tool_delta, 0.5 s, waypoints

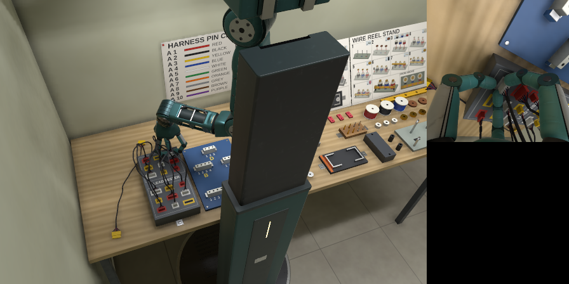R -148 1100 925, 5 98 -18, 33 -18 -93, 19, tips 0 -12 136, 18 10 138, -18 10 139. Base. Camera 1924, 1 75 67, 100 -2 0

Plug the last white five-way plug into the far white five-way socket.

R501498507506501500487t500479501i484491479m516491479
